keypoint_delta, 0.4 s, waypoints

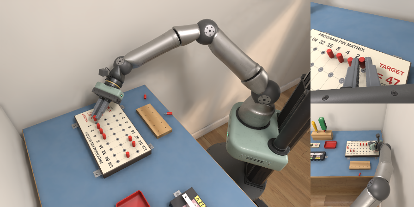R -203 613 561, -40 50 -77, -89 0 46, 10. Base. Camera 1499, 2 70 72, 100 -3 0

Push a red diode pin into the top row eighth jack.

R501520500491500505508500496 B500500500
